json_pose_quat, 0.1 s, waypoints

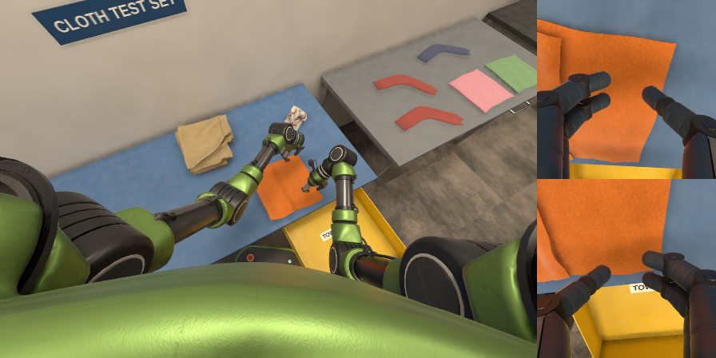R 441 -164 891, 0 0 -100, 49 -87 0, 30, tips 0 -24 146, 12 23 146, -12 23 147. L 602 -63 891, 0 0 -100, 53 -85 0, 30, tips 0 24 146, 12 -23 146, -12 -23 146. Base. Head 5 66. Camera 94 4 1740, 40 4 -91, 9 -100 0
{"right": {"position": [0.441, -0.164, 0.891], "rotation": [0.001, -0.967, -0.255, 0.000], "gripper": 0.030, "thumb": [0.000, -0.024, 0.146], "index": [0.012, 0.023, 0.146], "middle": [-0.012, 0.023, 0.147]}, "left": {"position": [0.602, -0.063, 0.891], "rotation": [0.002, 0.961, 0.276, 0.001], "gripper": 0.030, "thumb": [0.000, 0.024, 0.146], "index": [0.012, -0.023, 0.146], "middle": [-0.012, -0.023, 0.146]}, "base": [0.000, 0.000, 0.000], "head": [0.087, 1.151]}

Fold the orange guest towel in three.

{"right": {"position": [0.443, -0.173, 0.861], "rotation": [0.000, -0.967, -0.254, 0.001], "thumb": [0.000, -0.024, 0.145]}, "left": {"position": [0.611, -0.074, 0.860], "rotation": [-0.003, 0.961, 0.276, -0.003], "gripper": 0.031, "middle": [-0.012, -0.023, 0.147]}, "head": [0.070, 1.138]}
